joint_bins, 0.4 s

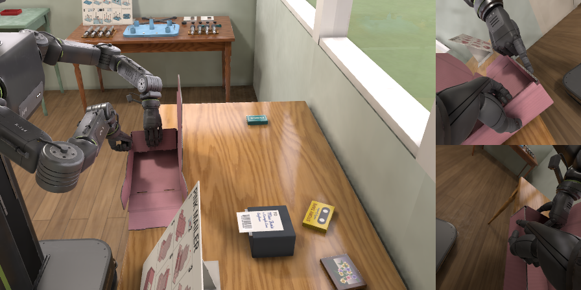R joints 68 34 -92 124 56 -65 24, 362 -9 847, -6 -19 -98, 36 91 -20, 0, tips 22 70 73, 22 120 82, 4 34 54, -9 32 49, -20 31 46. L joints 59 49 -76 104 90 -55 -39, 456 106 840, 0 0 -100, -9 100 0, 39, tips 13 -12 105, 18 -64 105, 4 -64 105, -10 -68 102, -23 -61 92. Torso joints 701. Base. Camera 664 -1099 1567, 3 85 -53, 100 -4 -1

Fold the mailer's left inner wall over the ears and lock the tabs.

128 128 128 128 128 128 128 0 128 128 128 128 128 128 128 128 128 128 128 128 128 128 128 118 138 123 148 84 153 139 0 129 112 123 127 140 125 128 136 126 128 131 127 128 132 128 128 128 128 128
